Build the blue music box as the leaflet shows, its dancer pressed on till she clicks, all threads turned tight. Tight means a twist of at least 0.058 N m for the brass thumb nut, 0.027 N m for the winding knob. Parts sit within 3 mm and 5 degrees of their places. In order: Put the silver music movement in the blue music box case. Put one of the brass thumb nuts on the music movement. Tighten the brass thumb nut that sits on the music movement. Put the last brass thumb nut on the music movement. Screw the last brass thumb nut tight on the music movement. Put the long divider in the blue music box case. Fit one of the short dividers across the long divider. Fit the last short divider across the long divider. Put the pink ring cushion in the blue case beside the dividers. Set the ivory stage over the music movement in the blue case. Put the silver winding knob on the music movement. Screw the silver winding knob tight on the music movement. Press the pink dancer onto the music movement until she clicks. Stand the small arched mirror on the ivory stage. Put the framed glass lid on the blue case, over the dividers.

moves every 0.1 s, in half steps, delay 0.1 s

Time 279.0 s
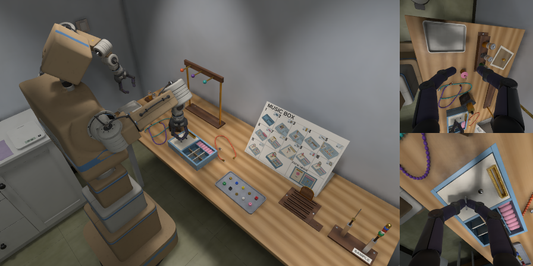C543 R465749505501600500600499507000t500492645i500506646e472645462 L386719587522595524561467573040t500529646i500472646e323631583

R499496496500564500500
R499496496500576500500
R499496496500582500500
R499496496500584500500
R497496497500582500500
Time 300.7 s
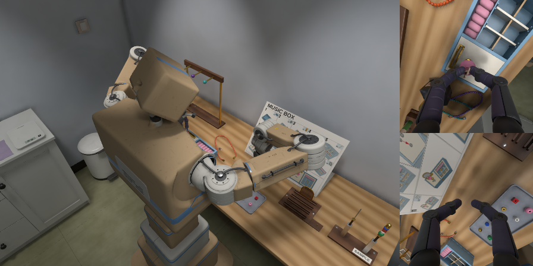C543 R566739443519595526474530408017t500483646i500517646e578649384 L472742512514599502472506404004t500512645i500492646e422643531

L499528498e505522503
hold
hold
L499520498
L499512498
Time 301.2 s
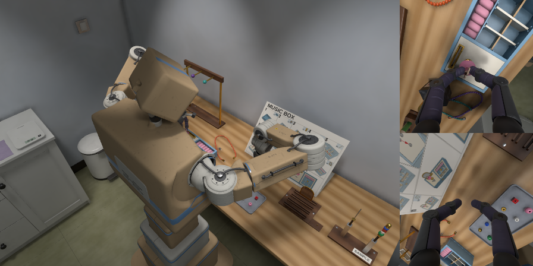C543 R566739443519595526474530408017t500483646i500517646e578649384 L472742512514599501471505404004t500512645i500491645e422643531

L499504498
L499496498
L497492497
L497492497
hold
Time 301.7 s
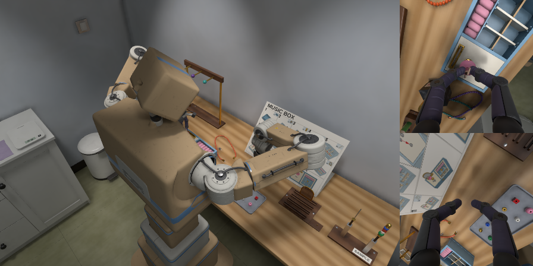C543 R566739444519595526474530408017t500483646i500517646e578649384 L471742512513599501472505404003t500512645i500492646e422642531

hold
L500492497
hold
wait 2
L499496498
L499498498
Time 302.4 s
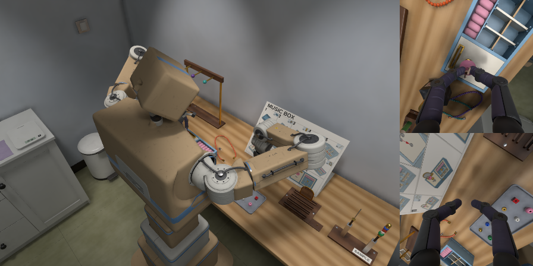C543 R566739443519595526474530408017t500483646i500517646e578649384 L472741512514599501472505404003t500512645i500492646e422642531

hold
hold
R505496493503506503500t500501500i500499500 Lt500484493i500523488
R514492488502516506500t500504498i500494498 Lt500494498i500508497
R524488482505530512500t500501500i500499500 Lt500501500i500499500
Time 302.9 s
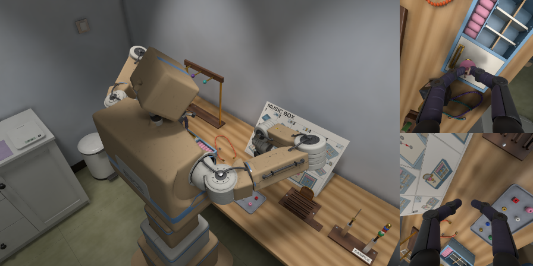C543 R567738443518595526470531410016t500483646i500516646e578649383 L471742512514599501472505404004t500513645i500492646e422642531

R531486478509542516500t500504499i500495498 Lt500503500i500497500
R535486473510552521500t500507498i500490497 Lt500505499i500495499
R536486474508558522500t500499501i500501501 L497492497t500510500i500487500
R534486476508562525500 L497484497t500507500
R531486478507562526500 L499472498t500503501i500492501
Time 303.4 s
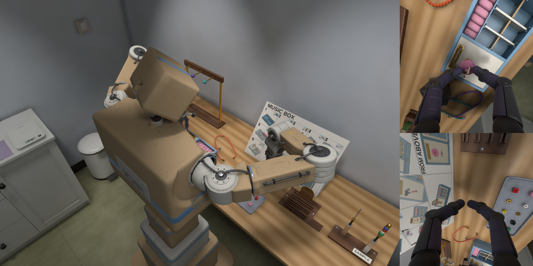C543 R576735437513596526429527435006t500487645i500511645e581650372 L471741512514599501472505404022t500522646i500483646e421642531

R530486480505562525500 L499462498
R529488478507562523500 L497456500500498500500
R529488478505564525500e502500472 L495452507500488500500
R527488482504562523500e502498480 L493450514500474500500
R525488483501562523500e501500489 L486456530500458500500
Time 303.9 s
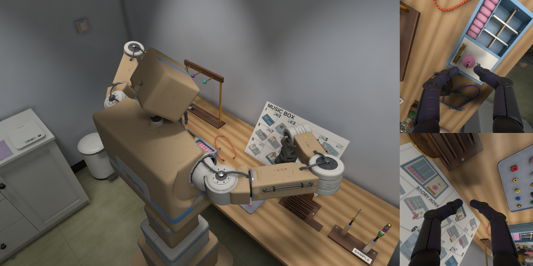C543 R584733432506596526401509487013t500485646i500514646e582651363 L471730513514599502478505403028t500523646i500478647e418636530

R526490481501562523500 L478464548502444499500
R524492482501562523500 L476478555500436497500
R525490483500562524500 L476488555500434494500e470500499
R525490483500562524500 L476494552500434494500
R526492481498564523500 L478496551502432493500
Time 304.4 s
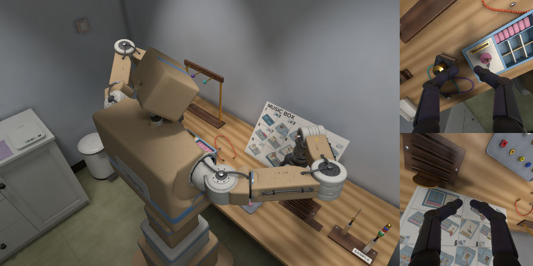C543 R591731427499597525411488544013t500485646i500514646e582652359 L466724526514599509532504405028t500523646i500478647e409633530

R526492481497562524500 L479500547502434493500
R526490481497562524500e500494503 L479502547501434492500
R525492483495562522500e498488507 L479502547502436490500
R527494482493562522500e500492513 L478504548504434489500
R526494481493562522500e501496510 L478506548502436487500
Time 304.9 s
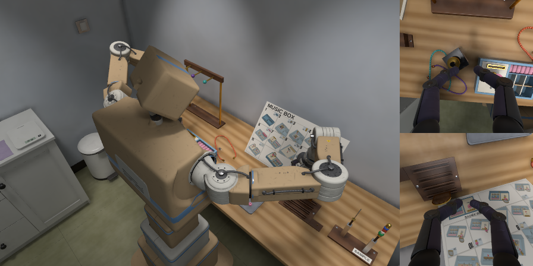C543 R598730423492597524455475586013t500485646i500514646e582651357 L460725540513597518581500441028t500523646i500478647e402636530

R528488484493564522500e500488516 L479502552501434486500
R529494478491562523500e498488523 L475508553501436486500
R530494480491562523500e500490524 L475510553503440485500
R531498478490562522500e498492531 L478510551502450487500
R533500477490560522500e499498535 L480508544501462489500
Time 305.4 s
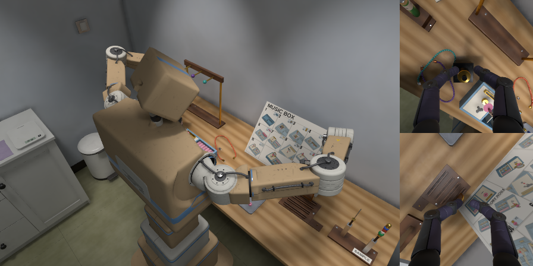C543 R606728418484596524516479596013t500485646i500514646e582649361 L454727554513596527599488496028t500523646i500478647e396641530

R536504477489560520500e496502548 L485504531502474493500e491522502
R534510478487556519500e495512559 L490502519502484496500e498518504
R524518485489548518500e494522563 L495500510e501504502
R515524490490538513500e491530557 L495500504502498499500e501498502
R506520495494526508500e494526542
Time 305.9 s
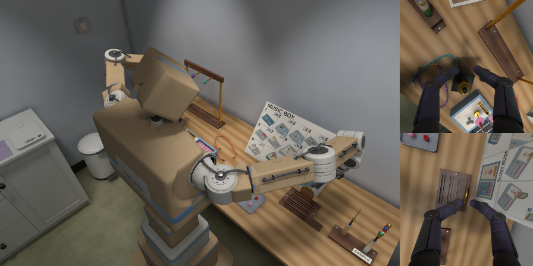C543 R615732413478595523564496577013t500485646i500514646e581650372 L452729561512595529598483513028t500523646i500478647e394644530

R499512498497514505500
R496506498498506501500
R495502497500504500500
R495500497500502500500
hold
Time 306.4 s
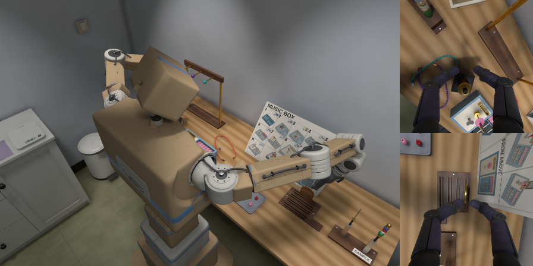C543 R616734413477595523572500570013t500485646i500514646e580654377 L452729561513595530598483513028t500523646i500478647e393644530

hold
hold
L499496498
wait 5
R493496498
hold
hold
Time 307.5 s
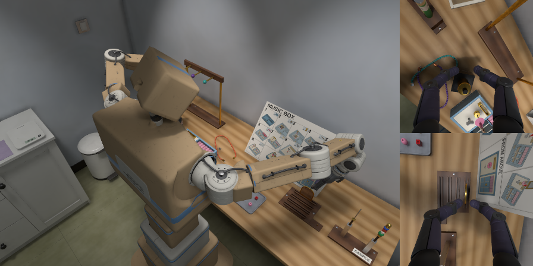C543 R616735413477595523571500570013t500485646i500514646e580654377 L452729561513595530598483513028t500523646i500478647e393644530

hold
R490504498
R489512499
R487524503e501508489
R484532506e501512489
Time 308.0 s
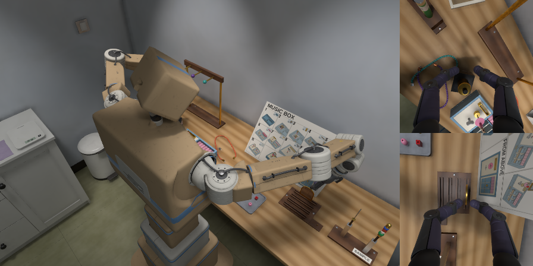C543 R615736413477595523571500570013t500485646i500514646e581655376 L452729561513595530598483513028t500523646i500478647e393644530

R484532506e499520498
R488530505
R491522505
R493512504
R494504500
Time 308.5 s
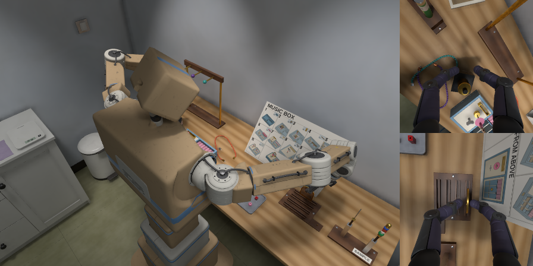C543 R612744415477595523571500570013t500485646i500514646e581659374 L452729561513595530598483513028t500523646i500478647e393644530

hold
hold
hold
hold
R499498498502502499500t500506500i500495500
hold
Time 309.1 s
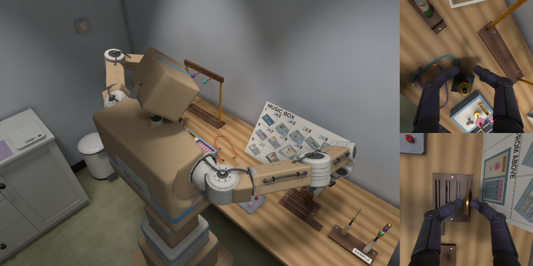C543 R612745416477595523571500570013t500485646i500514647e581659374 L452729561513595530598483513028t500523646i500478647e393644530

Rt500506500i500495500
R499496498t500506500i500495500
Ri500495500
R497494497t500504498i500494498
R496486495t500509494i500485492
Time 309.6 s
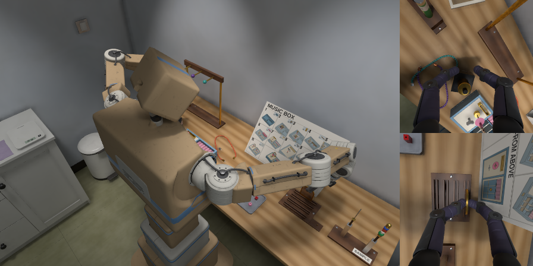C543 R613745416478595524572499569001t500492647i500510648e581659374 L452729561513595530598483513028t500523646i500478647e393644530

R495472497t500515491i500477487
R493458501t500516492i500477487
R485448507
R457448527500498500500 L499498498
R431450549500496500500e503470482
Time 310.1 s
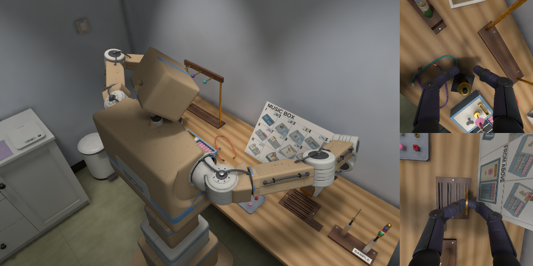C543 R611736417478595524572499569000t500493646i500508646e581654372 L452728561512595530598483513028t500523646i500478647e393644530

R410458564498494501500e499470498
R401470572500494503500
R395478577501492502500
R398484577501492502500
R395490577501492502500
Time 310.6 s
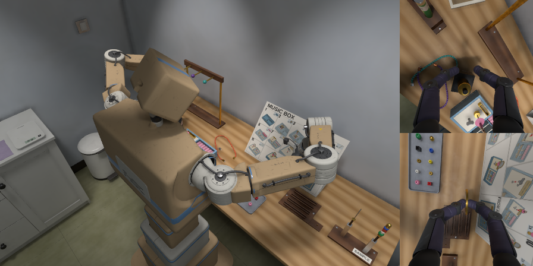C543 R586728436477595522568499574000t500493646i500508646e581649370 L452729562513595530598483513028t500523646i500478647e393645530

R395492577501492502500
R396494576501492502500e479502574
R396496576500492500500e473502582
R398498574500492500500e467502584
R402502571501494502500e458506581
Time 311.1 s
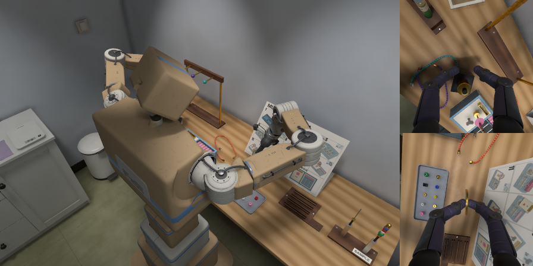C543 R558727457475595520562500578000t500493646i500508646e577650388 L452729562512595530598483513028t500523646i500478647e394644530

R420498561501496502500
R437500546
R457500529503498500500
R473500515
R488498505
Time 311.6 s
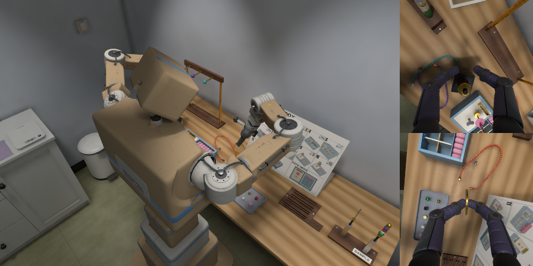C543 R540728471474595519560500580000t500493646i500508646e567651404 L451729562513595530598483513028t500523646i500478647e394644530

hold
hold
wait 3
R505498496
hold
hold
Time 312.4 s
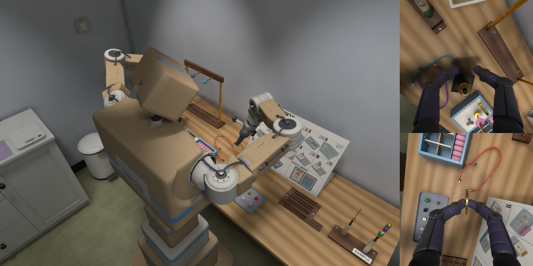C543 R540728472474595520559499580000t500493646i500508646e566651405 L451729562513595530598483513028t500523646i500478647e394644530

hold
B500501499
B499506496
B497515492
R496496498 B495524487
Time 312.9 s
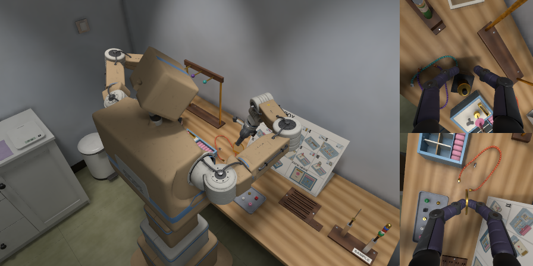C543 R540728472474594520560500580000t500493646i500508646e566651405 L452728562513595530598483512028t500523646i500478647e393644531

B493532482
B492540478
B491546475
B490551472
B489555469
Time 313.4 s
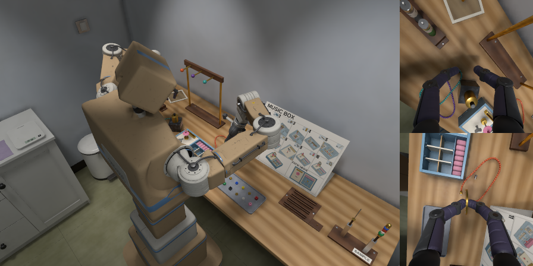C543 R527728478476595522566499575000t500493646i500508646e550651409 L447729575515595529598483505028t500523646i500478647e387644546

B489558468
B489559468
B489559468
B489555469
B490552471
